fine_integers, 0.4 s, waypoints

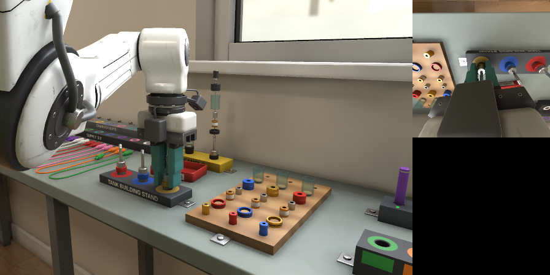R 656 333 39, -1 0 -100, -25 97 0, 21. Base. Camera 277 -80 246, 74 63 -23, 65 -76 2
65605,33328,3852,3880,-31108,30,2055,0,0,0

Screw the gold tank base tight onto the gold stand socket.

65611,33340,3917,-7311,-30538,82,1055,8,-22,-1
